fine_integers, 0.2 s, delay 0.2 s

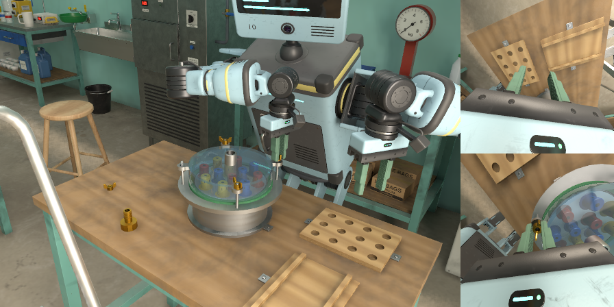R 323 105 1030, -1 1 -100, 97 -24 -1, 17. L 438 400 1092, 0 -1 -100, 85 -52 1, 46. Base. Camera 1208 618 1522, -71 -55 -43, -62 79 1
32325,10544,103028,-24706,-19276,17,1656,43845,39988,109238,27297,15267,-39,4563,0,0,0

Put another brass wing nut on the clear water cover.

32320,10539,102928,-26218,-17162,1,756,43858,39982,109238,27299,15268,-41,4563,0,-2,0
